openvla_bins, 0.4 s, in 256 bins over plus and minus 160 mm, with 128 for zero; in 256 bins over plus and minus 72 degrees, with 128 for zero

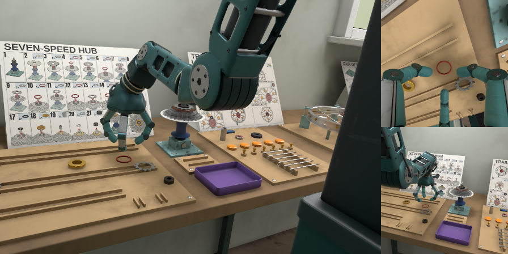R -170 45 824, -11 94 32, 89 24 -39, 54, tips 0 -35 141, 30 17 140, -31 18 141. Base. Camera 367, 11 -94 -32

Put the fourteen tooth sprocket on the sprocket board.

128 128 128 128 128 128 255 128 96 133 156 144 133 100 144 132 128 128 128
